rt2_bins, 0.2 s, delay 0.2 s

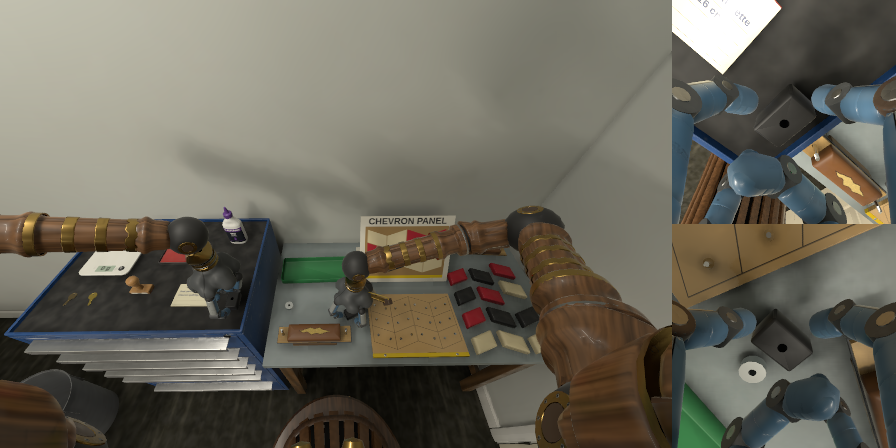R 474 -81 49, 0 0 -100, -35 94 0, 70, tips 0 -45 179, 42 0 179, 0 45 179, 26 0 114. L 466 298 208, 0 0 -100, 100 -4 0, 69, tips 0 45 178, 42 0 179, 0 -44 179, 26 0 114. Base. Camera 117 -3 885, 68 -4 -73, -6 -100 0

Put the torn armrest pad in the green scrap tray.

0 129 128 129 128 128 128 164 128 128 128 128 128 128 128 128 128 128 128 128 128 128 129 128 128 128 164 128 128 128 128 128 128 128 128 128 128 128 128 128 128 128
